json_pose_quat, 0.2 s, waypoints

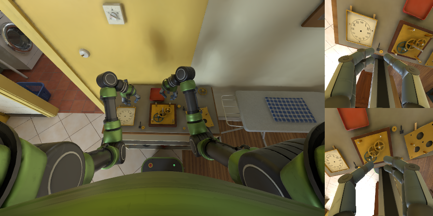R 526 -39 270, 0 1 -100, -17 -99 0, 21, tips 0 -20 145, 12 19 146, -12 18 147. L 489 193 269, 0 0 -100, 18 -98 0, 21, tips 0 20 145, 12 -18 147, -12 -18 147. Base. Head 0 63. Camera 97 1 953, 45 0 -89, 0 -100 0
{"right": {"position": [0.526, -0.039, 0.270], "rotation": [0.003, -0.996, 0.084, 0.002], "gripper": 0.021, "thumb": [0.000, -0.020, 0.145], "index": [0.012, 0.019, 0.146], "middle": [-0.012, 0.018, 0.147]}, "left": {"position": [0.489, 0.193, 0.269], "rotation": [0.001, -0.996, -0.088, 0.001], "gripper": 0.021, "thumb": [0.000, 0.020, 0.145], "index": [0.012, -0.018, 0.147], "middle": [-0.012, -0.018, 0.147]}, "base": [0.000, 0.000, 0.000], "head": [0.001, 1.099]}

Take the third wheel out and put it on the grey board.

{"right": {"position": [0.525, -0.039, 0.268], "gripper": 0.022, "index": [0.012, 0.019, 0.147], "middle": [-0.012, 0.019, 0.147]}, "left": {"position": [0.489, 0.193, 0.267], "index": [0.012, -0.019, 0.146]}}
